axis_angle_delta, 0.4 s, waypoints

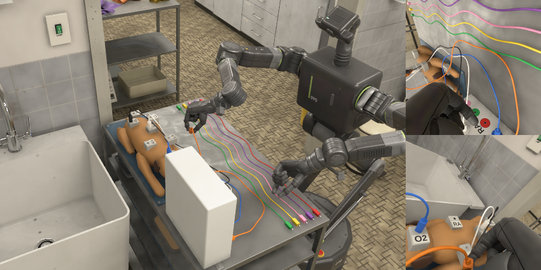R 633 -151 184, 19 -12 -97, 60 -77 22, 1, tips 15 35 123, 16 57 125, 7 45 63, -10 42 56, -22 42 51. L 570 257 155, 84 9 -54, 14 92 37, 10, tips 15 -29 124, 15 -64 125, 7 -44 74, -10 -40 66, -21 -39 59. Base. Camera 1389 915 1141, -48 -64 -60, -81 58 4

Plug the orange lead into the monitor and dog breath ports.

right position: 7.6 8.1 -3.1; rotation: 0.67 -0.54 -0.51 26.1; gripper: 0.0; thumb: 0.4 3.1 -1.4; index: 0.5 -3.0 -1.6; middle: 0.0 -0.1 0.1; ring: 0.0 0.0 0.0; little: 0.1 -0.1 0.0
left position: 0.0 0.0 0.0; rotation: 0.73 0.50 -0.46 0.1; gripper: 1.0; thumb: 0.0 0.0 0.0; index: 0.0 -0.1 0.0; middle: 0.0 0.0 0.0; ring: 0.0 0.0 0.0; little: 0.0 0.0 0.0
base: 0.0 0.0 0.0
